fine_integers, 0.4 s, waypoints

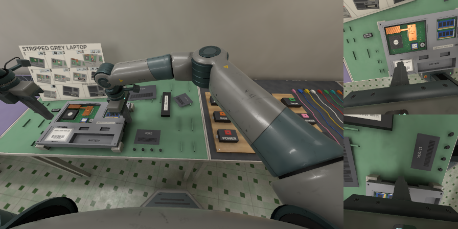R 498 232 38, 0 -2 -100, -100 1 0, 0. L 439 536 134, 0 -1 -100, -1 -100 1, 0. Base. Camera 130 3 555, 62 2 -78, 3 -100 0
49785,23213,3823,22035,-22219,173,0,43937,53607,13394,31357,-177,10,0,0,0,0

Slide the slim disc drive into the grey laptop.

49787,23113,3912,22134,-22297,34,0,43960,53822,13320,31343,-172,6,4000,7,21,9
